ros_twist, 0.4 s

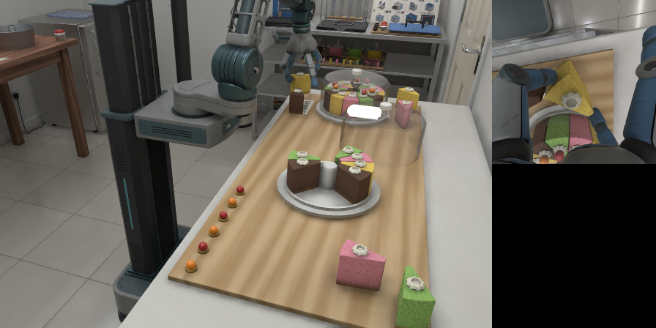R 326 333 106, 5 4 -100, 82 57 7, 70, tips 0 -45 157, 115 0 145, 0 44 157, -115 0 145. Base. Camera 619 -1132 574, -28 82 -49, 95 33 0

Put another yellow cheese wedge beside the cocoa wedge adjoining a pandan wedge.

twist: {linear: {x: 0.044, y: -0.175, z: 0.192}, angular: {x: 0.01, y: -0.01, z: 0.12}}
gripper: {position: 0.055}
thumb: {thumb_x: 0.000, thumb_y: 0.000, thumb_z: 0.000}
index: {index_x: 0.000, index_y: 0.000, index_z: 0.000}
middle: {middle_x: 0.000, middle_y: 0.000, middle_z: 0.000}
ring: {ring_x: 0.000, ring_y: 0.000, ring_z: 0.000}
cmd_vel: {linear: {x: 0.000, y: 0.000}, angular: {z: 0.000}}
